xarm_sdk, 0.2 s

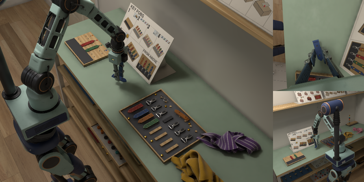R 470 57 921, 0 0 -100, 91 41 0, 23. Base. Camera -196 -1124 2211, 38 58 -72, 83 -55 0
arm.set_servo_cartesian([469.7, 56.9, 921.2, -179.7, 0.0, 114.1])
arm.set_gripper_position(144)
base.move(0.0, 0.0, 0.0)

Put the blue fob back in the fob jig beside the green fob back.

arm.set_servo_cartesian([472.7, 110.3, 921.2, -180.0, -0.5, 127.1])
arm.set_gripper_position(115)
